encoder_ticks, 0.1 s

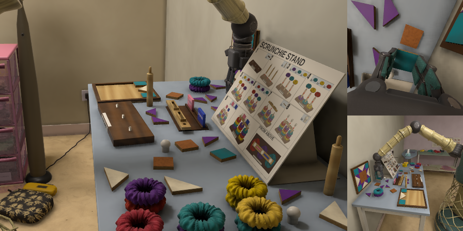R joints 124 30 -5 71 -15 -50 -64, 831 -613 62, 0 0 -100, 72 -69 0, 49. Torso joints 608. Base. Camera -402 -1176 474, 77 52 -36, 57 -82 3
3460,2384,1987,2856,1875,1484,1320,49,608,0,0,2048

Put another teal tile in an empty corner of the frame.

3504,2346,1979,2951,1874,1527,1360,46,608,0,0,2048
